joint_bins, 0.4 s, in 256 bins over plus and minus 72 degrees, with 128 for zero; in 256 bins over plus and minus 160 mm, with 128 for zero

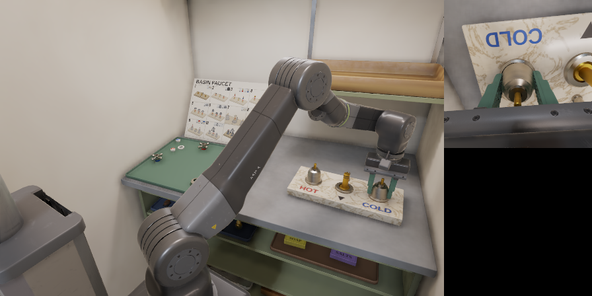R joints 22 57 53 0 70 -27, 643 -312 52, 0 0 -100, -8 100 0, 44. Torso joints 438. Camera -201 -345 609, 70 53 -47, 58 -81 -6

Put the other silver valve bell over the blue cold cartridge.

128 127 128 128 129 128 127 128
